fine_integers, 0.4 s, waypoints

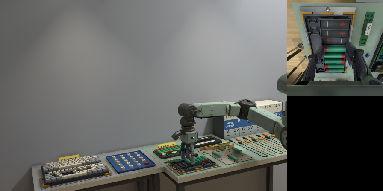R 640 257 835, 0 0 -100, 97 -25 0, 64. Camera -548 1328 1453, 81 -56 -18, -58 -82 -6
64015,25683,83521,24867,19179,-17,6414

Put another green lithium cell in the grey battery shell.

64014,25683,83521,24867,19176,-13,7929
